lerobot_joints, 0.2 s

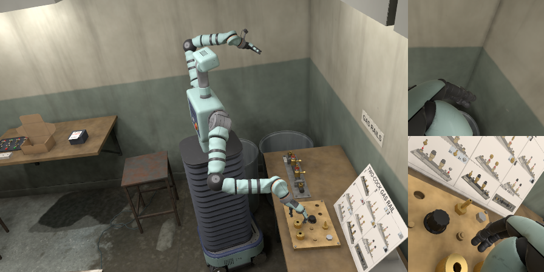R joints -32 51 26 101 51 -67 62, 232 -647 58, 0 0 -100, 62 -78 0, 52, tips 13 7 104, 18 72 106, 4 72 105. L joints 8 145 25 111 -82 65 -59, 425 236 598, 65 -54 -53, -41 -84 36, 81, tips 13 10 103, 18 -89 104, 3 -89 105. Torso joints 376. Base. Camera -292 -1665 1287, 12 84 -53, 96 -24 -16
{"right_j1.pos": -31.5, "right_j2.pos": 50.5, "right_j3.pos": 25.6, "right_j4.pos": 100.5, "right_j5.pos": 51.4, "right_j6.pos": -66.6, "right_j7.pos": 61.5, "right_grip.pos": 64, "right_thumb_x.pos": 12.7, "right_thumb_y.pos": 7.4, "right_thumb_z.pos": 104.5, "right_index_x.pos": 17.7, "right_index_y.pos": 71.7, "right_index_z.pos": 105.5, "right_middle_x.pos": 3.5, "right_middle_y.pos": 72.1, "right_middle_z.pos": 105.4, "left_j1.pos": 8.5, "left_j2.pos": 144.9, "left_j3.pos": 25.3, "left_j4.pos": 111.2, "left_j5.pos": -82.1, "left_j6.pos": 65.0, "left_j7.pos": -59.0, "left_grip.pos": 100, "left_thumb_x.pos": 12.7, "left_thumb_y.pos": 10.3, "left_thumb_z.pos": 103.3, "left_index_x.pos": 17.8, "left_index_y.pos": -89.0, "left_index_z.pos": 104.3, "left_middle_x.pos": 3.4, "left_middle_y.pos": -89.5, "left_middle_z.pos": 105.3, "t1.pos": 375.5, "forward.pos": 0.0, "left.pos": 0.0, "turn_left.pos": 0.0}

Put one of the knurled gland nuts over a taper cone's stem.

{"right_j1.pos": -30.7, "right_j2.pos": 49.5, "right_j3.pos": 24.5, "right_j4.pos": 99.1, "right_j5.pos": 49.8, "right_j6.pos": -65.0, "right_j7.pos": 60.7, "right_grip.pos": 65, "right_thumb_x.pos": 12.8, "right_thumb_y.pos": 7.0, "right_thumb_z.pos": 104.5, "right_index_x.pos": 17.7, "right_index_y.pos": 71.5, "right_index_z.pos": 105.5, "right_middle_x.pos": 3.5, "right_middle_y.pos": 72.2, "right_middle_z.pos": 105.3, "left_j1.pos": 8.5, "left_j2.pos": 144.9, "left_j3.pos": 25.3, "left_j4.pos": 111.2, "left_j5.pos": -82.1, "left_j6.pos": 65.0, "left_j7.pos": -59.0, "left_grip.pos": 100, "left_thumb_x.pos": 12.7, "left_thumb_y.pos": 10.2, "left_thumb_z.pos": 103.3, "left_index_x.pos": 17.8, "left_index_y.pos": -89.0, "left_index_z.pos": 104.3, "left_middle_x.pos": 3.4, "left_middle_y.pos": -89.4, "left_middle_z.pos": 105.3, "t1.pos": 375.5, "forward.pos": -0.1, "left.pos": -0.1, "turn_left.pos": 0.0}
